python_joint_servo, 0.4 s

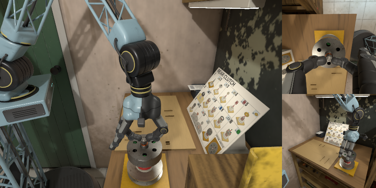R joints 17 32 -35 112 27 43 138, 486 -426 174, 1 -1 -100, -90 44 -1, 11, tips 0 -19 158, 30 101 174, 0 16 160, -30 95 177. Torso joints 530. Camera 329 -831 570, 31 83 -46, 93 -37 -4
arm.servo_j([0.298, 0.556, -0.617, 1.959, 0.466, 0.758, 2.410])
arm.gripper.move(0.011)
arm.move_thumb(0.000, -0.019, 0.158)
arm.move_index(0.030, 0.101, 0.174)
arm.move_middle(0.000, 0.016, 0.160)
arm.move_ring(-0.030, 0.095, 0.177)
torso.move(0.530)

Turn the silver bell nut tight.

arm.servo_j([0.289, 0.564, -0.630, 1.955, 0.477, 0.764, 2.457])
arm.gripper.move(0.014)
arm.move_thumb(0.000, -0.021, 0.158)
arm.move_index(0.030, 0.102, 0.174)
arm.move_middle(0.000, 0.017, 0.160)
arm.move_ring(-0.030, 0.094, 0.177)
